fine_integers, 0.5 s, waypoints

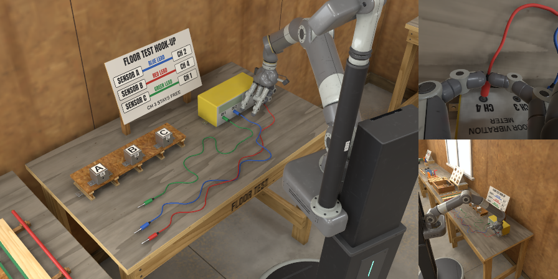R 687 -99 35, -8 16 -98, -40 90 17, 3, tips 0 -16 158, 30 116 165, 0 10 160, -30 113 166. Base. Camera -785 908 1278, 69 -35 -63, -45 -89 0
68692,-9949,3511,6436,-30197,-2625,280,0,-1572,15806,3034,11561,16481,0,1038,15962,-3034,11310,16619,0,0,0

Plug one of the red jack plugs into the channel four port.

70398,-9239,3581,6375,-30277,-2547,0,0,-753,15415,3034,11619,16472,0,-163,15349,-3034,10910,16919,47,0,9
